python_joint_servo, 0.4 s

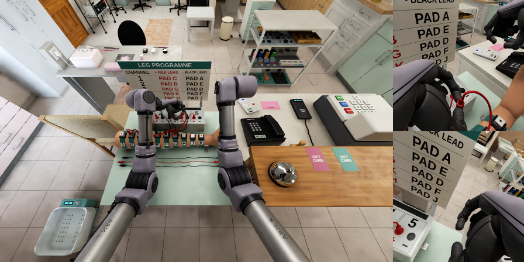R joints 49 -16 77 -8 -91 13, 678 -111 1070, -5 21 -98, 100 -4 -6, 9, tips 16 29 108, 22 63 109, 5 43 74, -11 40 66, -27 38 59. L joints 43 -5 81 38 -98 9, 622 75 1039, -32 -54 -78, -91 40 10, 0, tips 15 -35 108, 22 -56 110, 5 -46 62, -12 -43 56, -28 -40 51. Torso joints 802. Base. Head 0 60. Camera 227 0 1579, 50 0 -87, 0 -100 0
right.servo_j([0.853, -0.283, 1.343, -0.134, -1.596, 0.230])
right.gripper.move(0.009)
right.move_thumb(0.016, 0.029, 0.108)
right.move_index(0.022, 0.063, 0.109)
right.move_middle(0.005, 0.043, 0.074)
right.move_ring(-0.011, 0.040, 0.066)
right.move_little(-0.027, 0.038, 0.059)
left.servo_j([0.754, -0.083, 1.420, 0.670, -1.708, 0.152])
left.gripper.move(0.000)
left.move_thumb(0.015, -0.035, 0.108)
left.move_index(0.022, -0.056, 0.110)
left.move_middle(0.005, -0.046, 0.062)
left.move_ring(-0.012, -0.043, 0.056)
left.move_little(-0.028, -0.040, 0.051)
torso.move(0.802)
base.move(0.000, 0.000, 0.000)
head.move(0.002, 1.048)

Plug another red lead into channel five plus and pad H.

right.servo_j([0.854, -0.282, 1.342, -0.134, -1.596, 0.230])
right.move_thumb(0.016, 0.030, 0.108)
left.servo_j([0.572, -0.109, 1.583, 0.661, -1.716, 0.103])
left.move_thumb(0.018, -0.045, 0.104)
left.move_index(0.021, -0.046, 0.104)
left.move_ring(-0.012, -0.043, 0.055)
left.move_little(-0.028, -0.041, 0.050)
head.move(0.005, 1.048)
